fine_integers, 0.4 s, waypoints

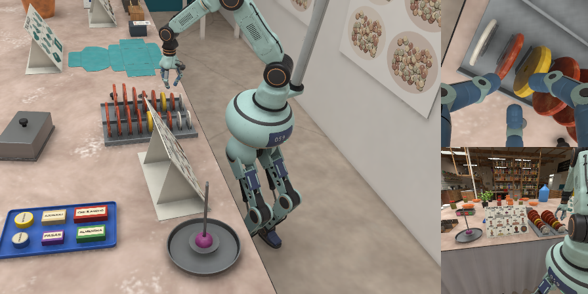R -414 -326 142, 0 0 -100, -33 -95 0, 33, tips 0 -25 147, 21 12 146, -21 12 147. Base. Camera 1196 -1258 1060, -65 51 -56, 58 81 6
-41397,-32634,14241,-30955,5195,45,3312,0,-2450,14676,2142,1219,14629,-2124,1228,14682,0,0,0

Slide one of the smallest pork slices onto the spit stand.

-41333,-31983,7219,-30901,5466,10,3279,0,-2458,14675,2094,1193,14712,-2098,1185,14700,-3,-2,0
